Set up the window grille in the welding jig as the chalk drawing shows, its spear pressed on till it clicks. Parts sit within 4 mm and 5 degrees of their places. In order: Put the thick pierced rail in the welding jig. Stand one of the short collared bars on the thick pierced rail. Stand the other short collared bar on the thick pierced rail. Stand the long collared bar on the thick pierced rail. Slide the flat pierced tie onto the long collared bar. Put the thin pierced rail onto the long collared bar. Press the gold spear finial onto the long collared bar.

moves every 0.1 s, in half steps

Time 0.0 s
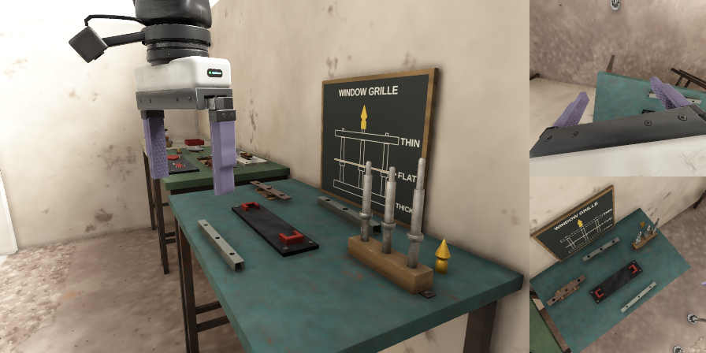C514 R476525337499600500424500565110e443480255

hold
R500502500
Re500496498
Re502490498
Re502486498
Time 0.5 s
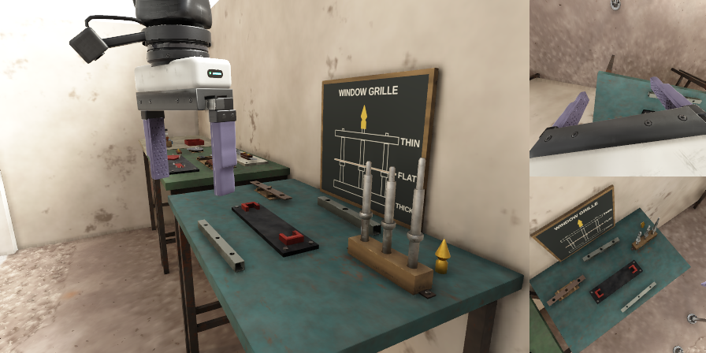C514 R476525337499600500424499565110e443479254

Re502484498
Re501482496
Re501480496
Re502482498
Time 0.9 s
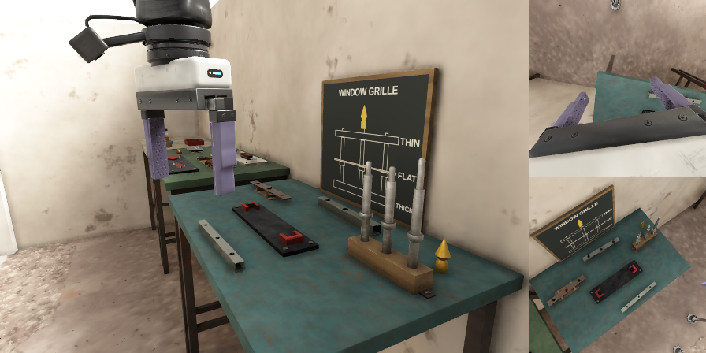C514 R476525337499600500424499565110e443476254

Re500484498
R502500500e500486498
Re500490498
R500498500
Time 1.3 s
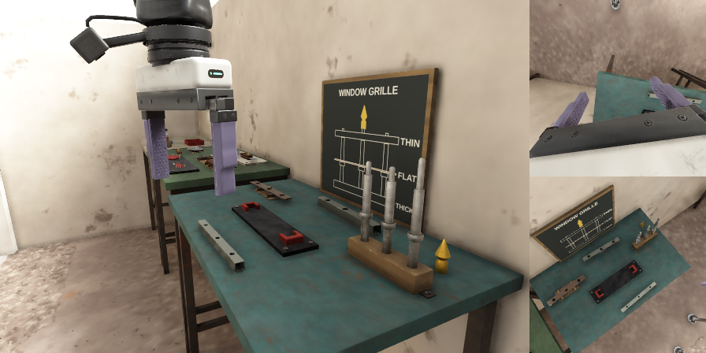C514 R476525337499600500424499565110e443472253

hold
hold
hold
hold
B504504496
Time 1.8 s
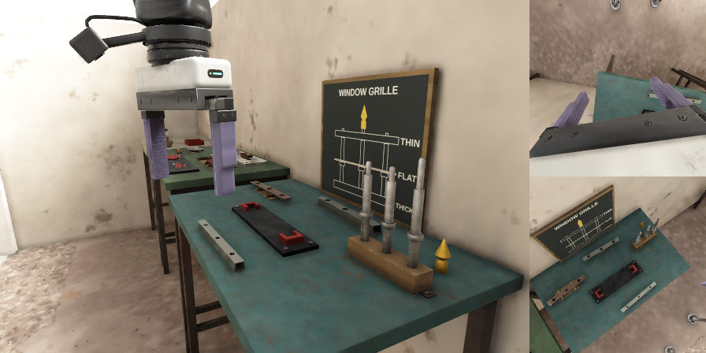C514 R476525337499600500424499565110e443472253

B509510489
B516517481
B522522474
B527527468
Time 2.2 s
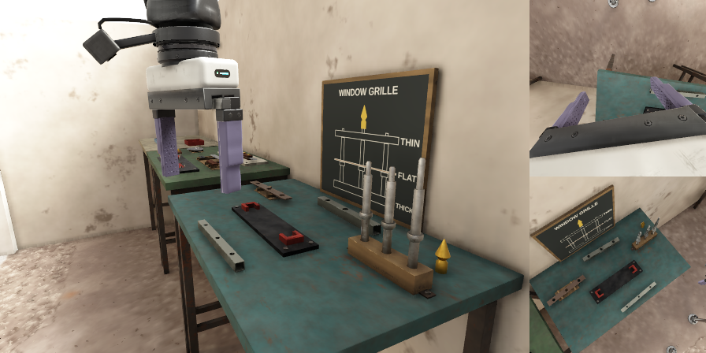C514 R479525340499600500428499569110e441472257

B531532463
B535535459
B538537456
B539539454
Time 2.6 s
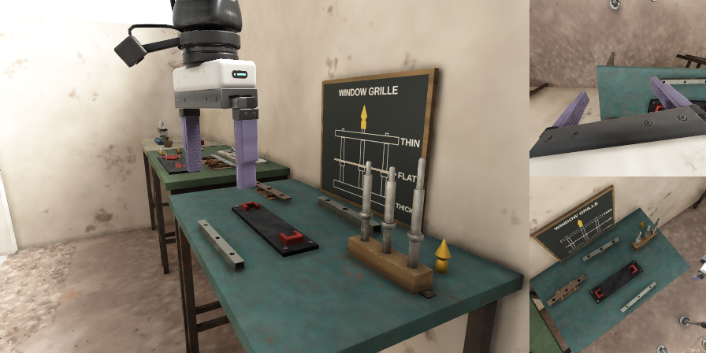C514 R484525345499600500437499578110e436472268

B539539453
B538538454
B537536457
B534534461
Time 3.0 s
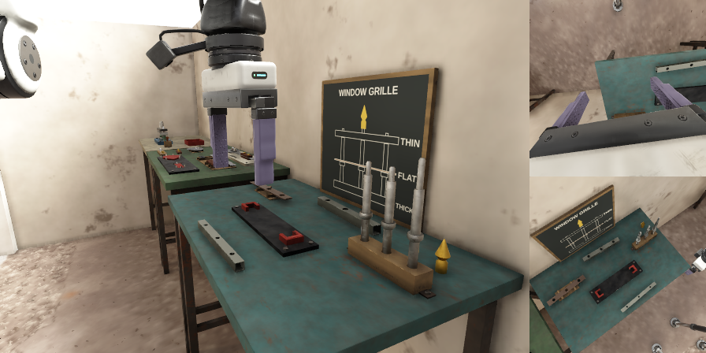C514 R491525350500600500448499586110e433472279

B530530465
B525525470
B519520476
B513514483
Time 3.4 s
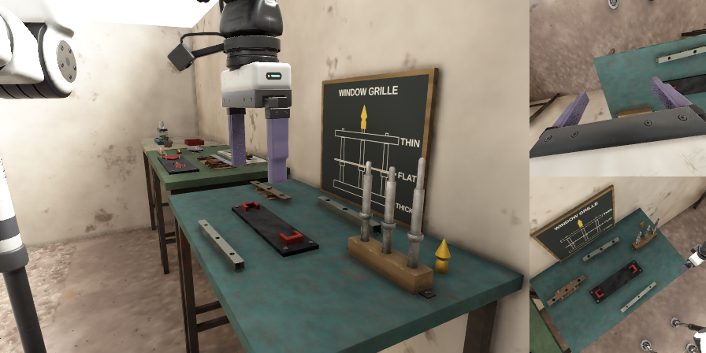C514 R495525352499600500456499590110e431472288

B507508491
hold
hold
hold
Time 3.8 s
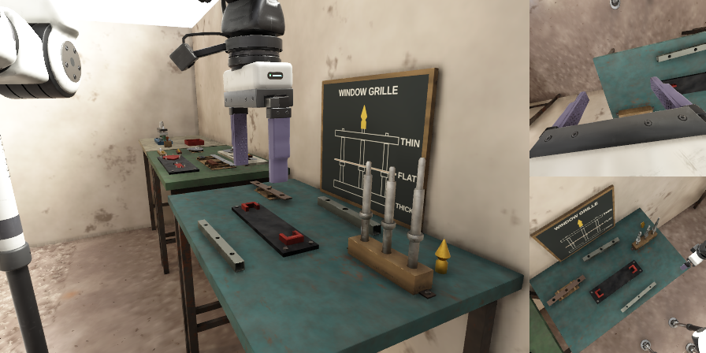C514 R495525352500600500457499590110e431472289

hold
hold
R510508518500502500460
R523516540500506500460
R535524562500514500460
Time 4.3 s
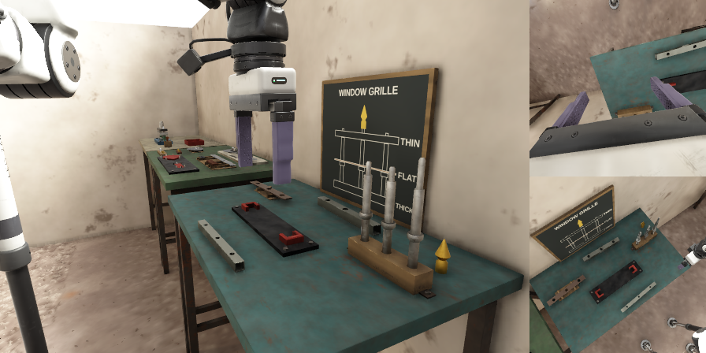C514 R498526356499600500459499591110e436472290

R542530577500524500500
R541530579500532500460
R540530577500536498460
R540530575502536498471
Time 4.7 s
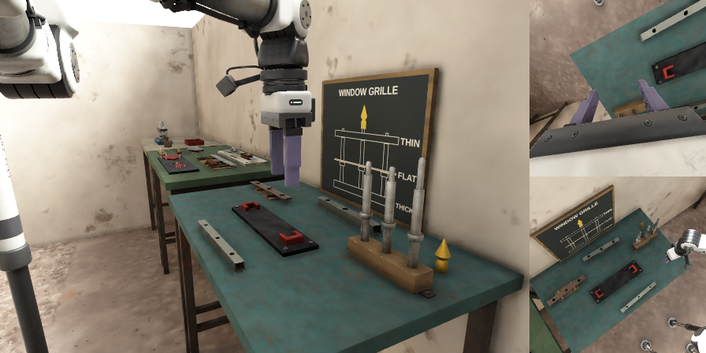C514 R506533373499600500480500598063e456472299

R542528575502536498500
R542528573500538500500
R540528575500538500500
R540528575502536498500
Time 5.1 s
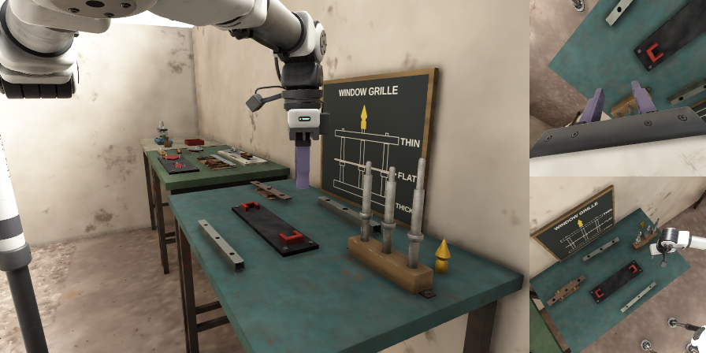C514 R515539389499600500508500600049e472474310

R540530575502536498500
R540530574502536500500
R540528574500536500500
R540528575500536498500
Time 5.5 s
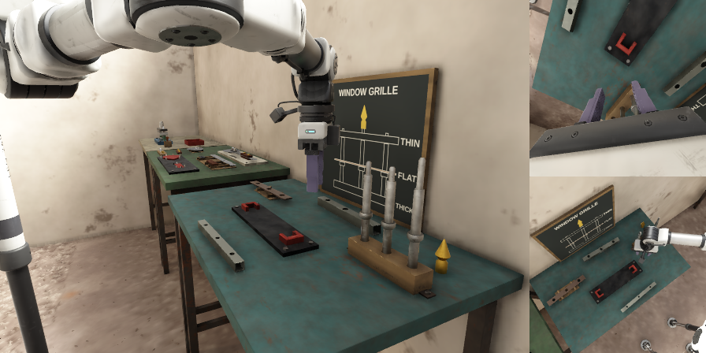C514 R523546405499600500534500594049e485477325

R540528575502538498500
R540528574502538498500
R540528574500536500500
R540528575500536500500
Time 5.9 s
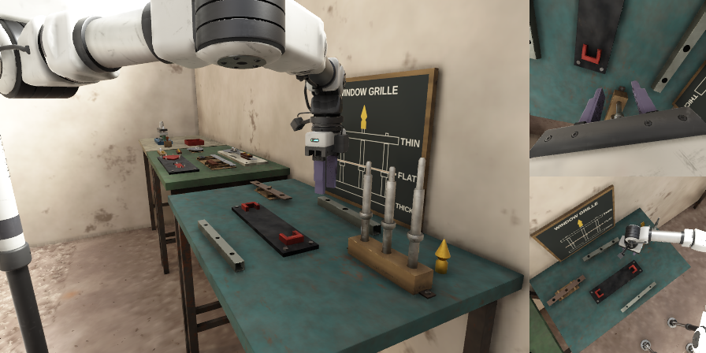C514 R532552422499600500559501581049e495481341

R540530575502536498500
R540530574502536498500
R540530574500536500500
R540530574500536500500
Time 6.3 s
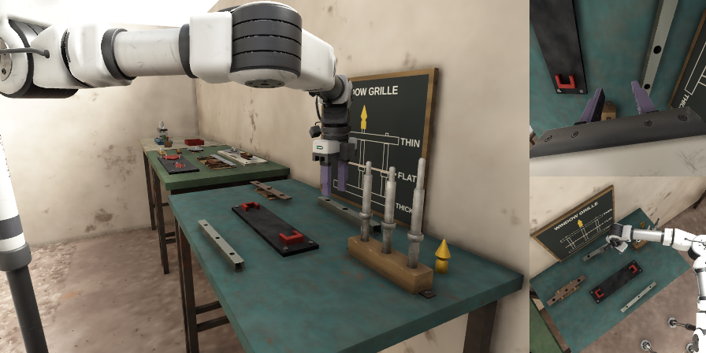C514 R540559438499600500579501561049e500486359

R542532573502536498500
R542538575502534498500
R540542574500528498500
R530540557500516498500
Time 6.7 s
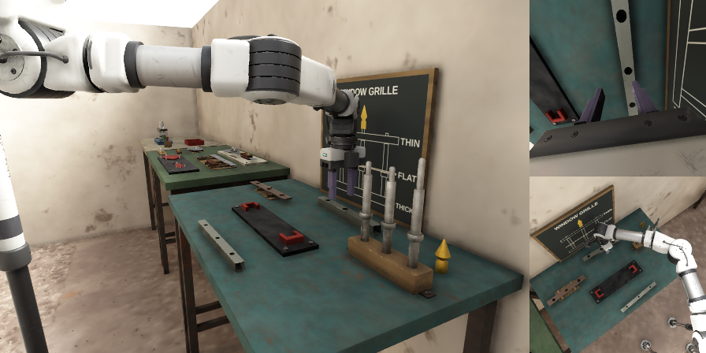C514 R549567454499600499592501540049e502491380

R519534535502506498500
R511520514502502498500
hold
hold
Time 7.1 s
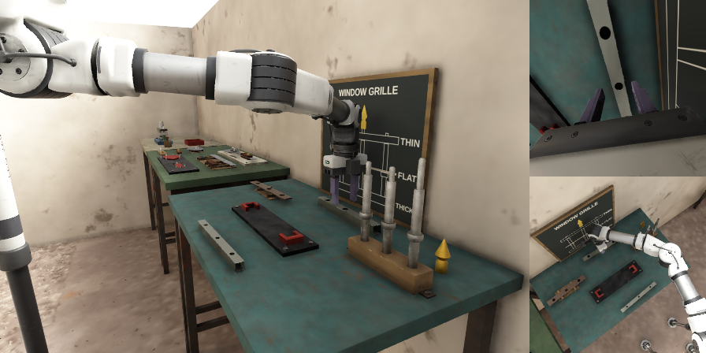C514 R552572459500600500593500537049e501494387

hold
R504512497
R505526495
R503532495
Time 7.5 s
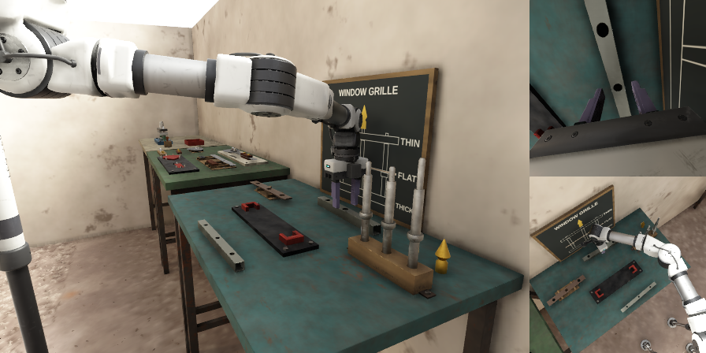C514 R552575458500600500593500537049e501496387

R502530500
R500528500
R500526500
R500516500
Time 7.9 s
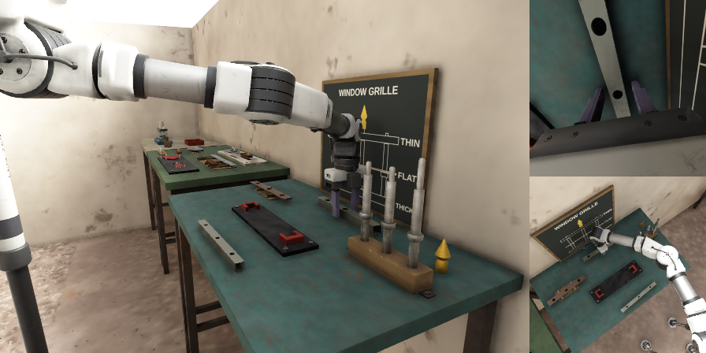C514 R552581458500600500593500537049e500499388

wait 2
R500498500500500500460
R500500500500500500460
R500500500500500500460
hold
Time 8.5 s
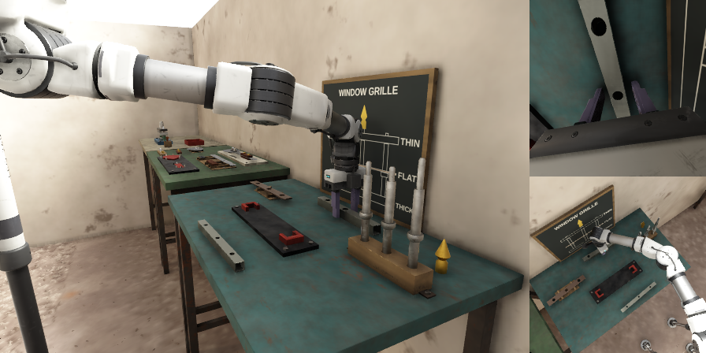C514 R552581459500600500593500537047e500499388

hold
R500500500500500500460
hold
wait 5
R500488500
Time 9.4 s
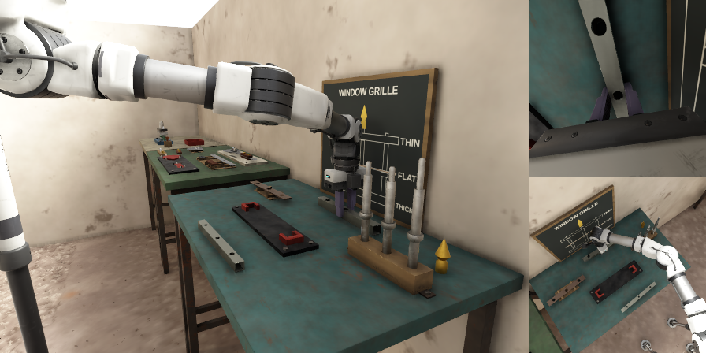C514 R552581458500600500593500537025e500499388

R494476501
R466464505
R435458509500498500500
R410460510500496500500e507480456
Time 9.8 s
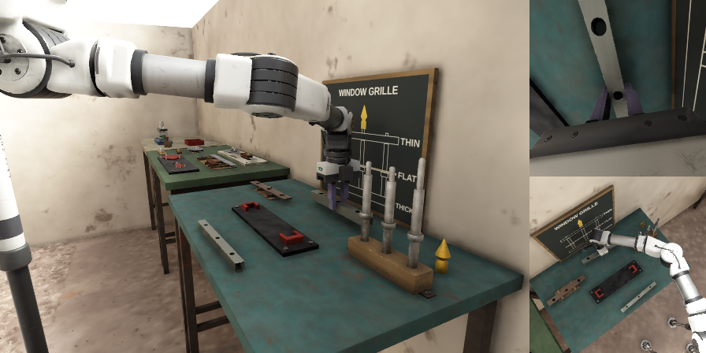C514 R545575459501600500593499537025e501495383

R397466513500494502500
R391470514500494502500
R395472516500494502500
R413478512
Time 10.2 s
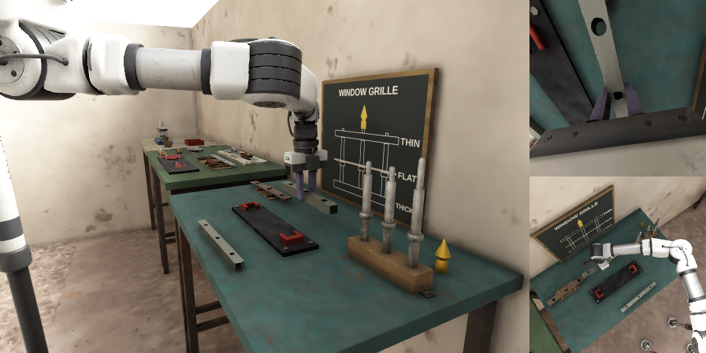C514 R523568462500600500591500541025e502491376

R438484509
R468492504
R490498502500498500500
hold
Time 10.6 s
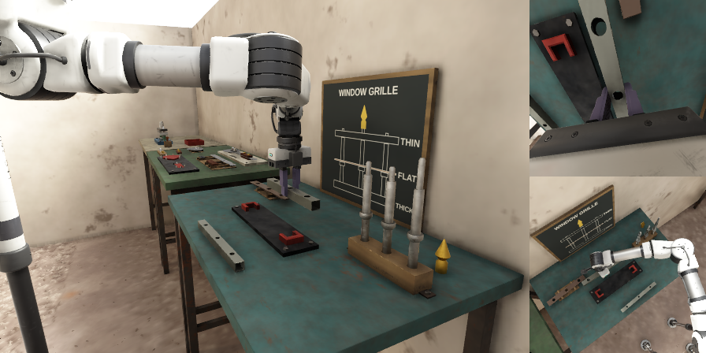C514 R514566463500600500591500542025e502490375

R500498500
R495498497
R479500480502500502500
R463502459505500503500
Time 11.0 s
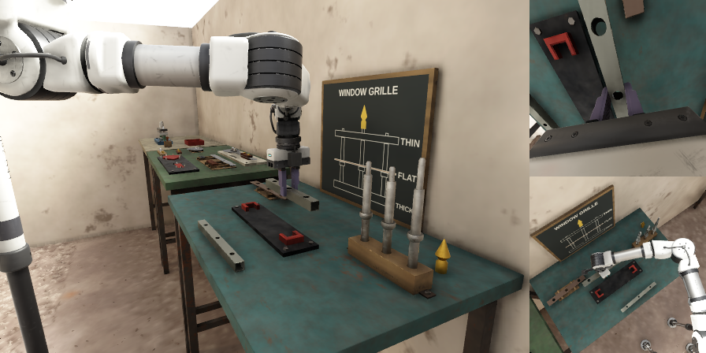C514 R513566461500600501591500542025e502490373

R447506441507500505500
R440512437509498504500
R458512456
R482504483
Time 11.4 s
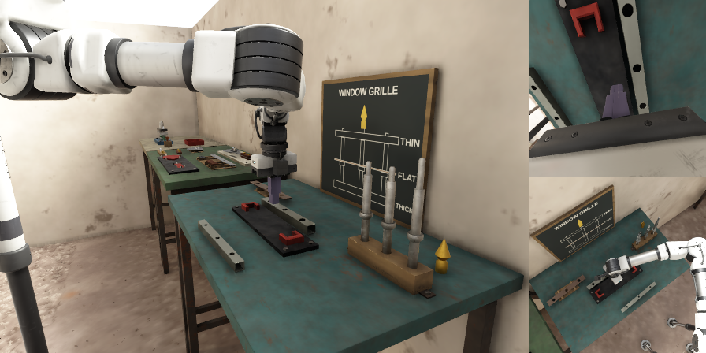C514 R502568450498600506590499543000e500491357

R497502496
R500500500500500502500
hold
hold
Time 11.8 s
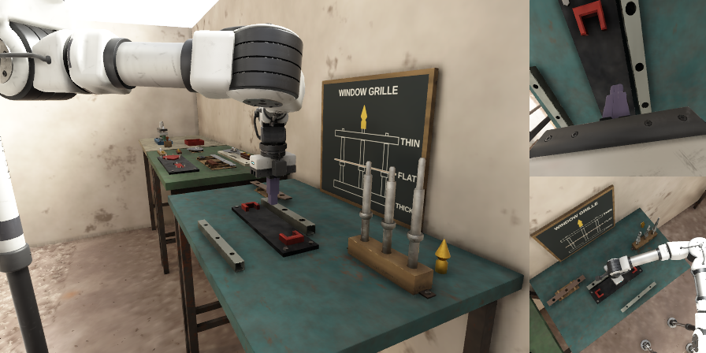C514 R502568449497600507590500543000e500491357

R519496523496500499540
R538496545491498498540
R541508549491498496540
R532520538493498495540
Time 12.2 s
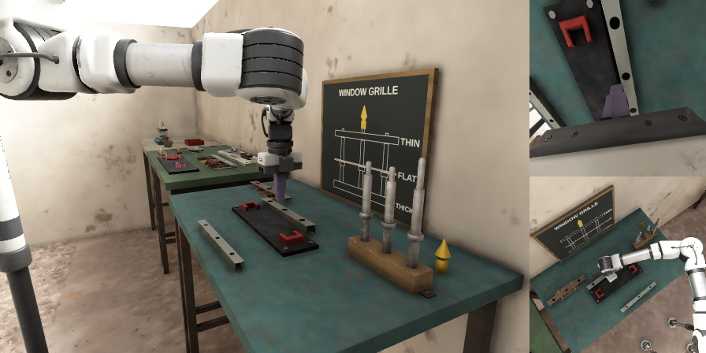C514 R508568457498600502590501544000e501490367

R519516521495498497540
R506506507498500498534
hold
hold
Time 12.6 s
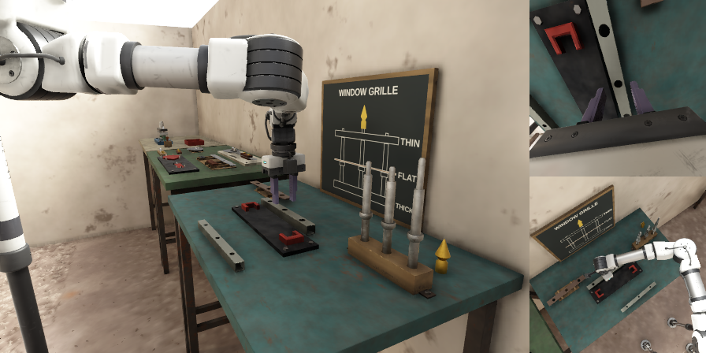C514 R510571459500600499590501544044e502491372

hold
hold
R502516500
R502532500
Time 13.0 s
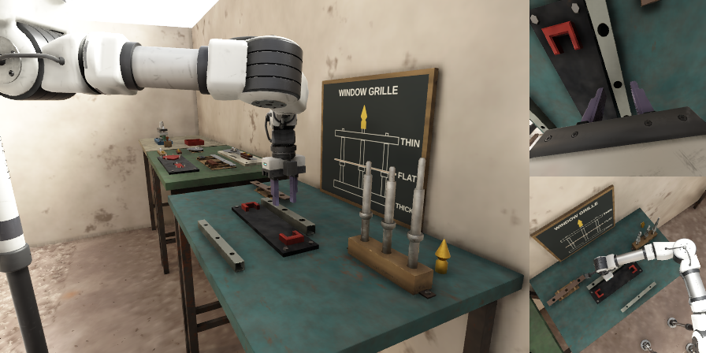C514 R510573459500600499590500544044e502492372

R500540500
R500538500
R500524500
hold
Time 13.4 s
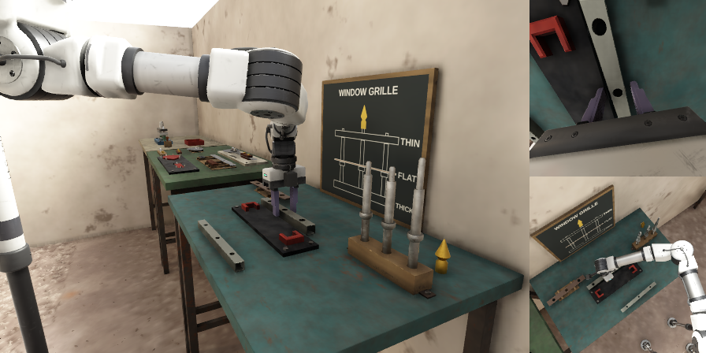C514 R510579459500600499590500544044e501496373

hold
R500500500500500500460
R500500500500500500460
R500500500500500500460
hold
R500500500500500500470
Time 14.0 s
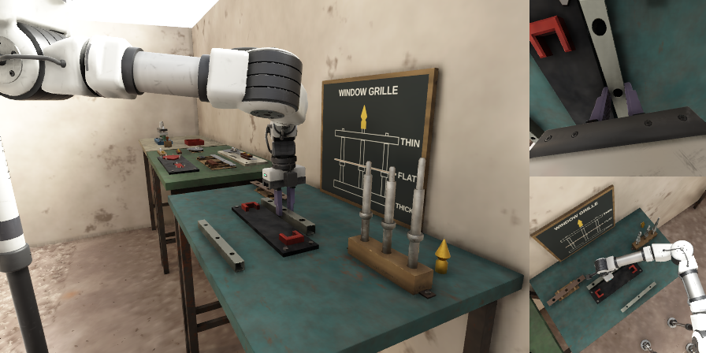C514 R510579459500600499590500544025e501496373

hold
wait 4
R500488500
R500474502
R511454506
